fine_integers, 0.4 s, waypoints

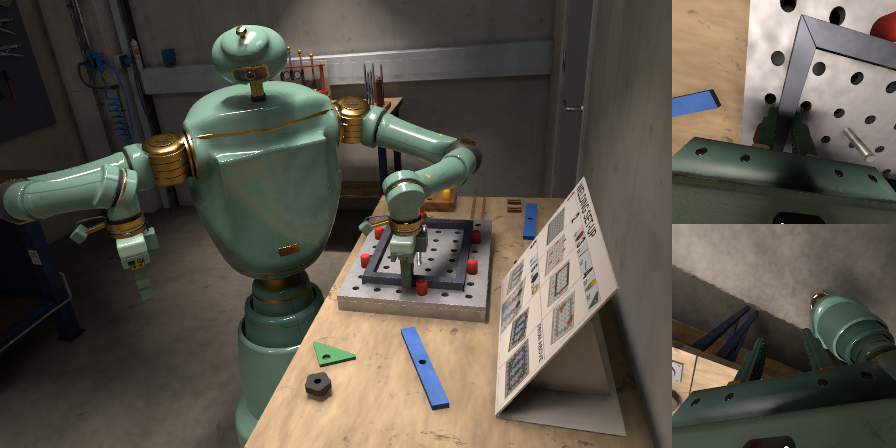R 366 -359 172, 1 0 -100, -100 1 -1, 50. L 467 172 60, -1 0 -100, -75 66 0, 20. Base. Camera 1335 -329 674, -84 33 -42, 41 91 -10
36555,-35874,17209,-22048,22283,-93,4977,46722,17179,6021,12883,-28604,-40,1980,0,0,0

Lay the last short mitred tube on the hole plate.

36553,-35867,17191,-22047,22282,-93,4977,46736,17148,5477,12898,-28656,-21,979,-3,8,-3
